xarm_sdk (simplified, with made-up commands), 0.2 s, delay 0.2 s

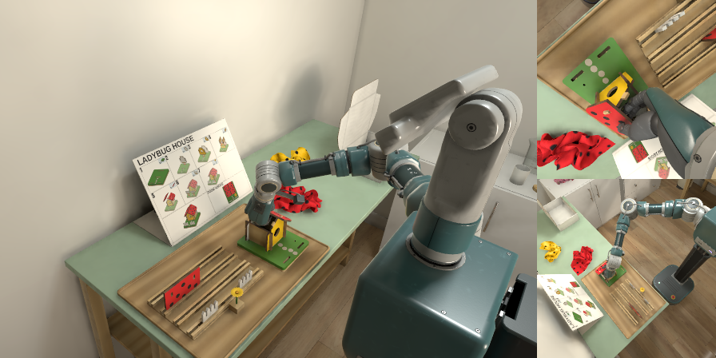R 589 -350 116, 33 -75 -57, 1 61 -79, 6, tips 15 35 125, 24 56 125, 7 57 125, -10 43 56, -22 42 51. Base. Camera -3 489 903, 49 -68 -54, -78 -62 7
arm.set_servo_cartesian([589.0, -350.3, 115.7, -125.8, 12.0, -164.7])
arm.set_gripper_position(57)
arm.move_thumb(15.1, 35.2, 125.4)
arm.move_index(24.3, 55.8, 125.4)
arm.move_middle(6.8, 57.4, 124.8)
arm.move_ring(-9.8, 43.2, 56.1)
arm.move_little(-22.0, 42.2, 50.8)
base.move(0.0, 0.0, 0.0)

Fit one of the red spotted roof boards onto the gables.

arm.set_servo_cartesian([588.3, -350.5, 115.8, -125.8, 12.0, -164.7])
arm.set_gripper_position(150)
arm.move_thumb(15.0, 30.5, 124.2)
arm.move_index(24.3, 61.8, 125.4)
arm.move_middle(6.7, 63.3, 125.0)
arm.move_ring(-9.8, 40.4, 61.4)
arm.move_little(-21.5, 40.1, 54.9)
base.move(-0.1, 0.0, 0.0)
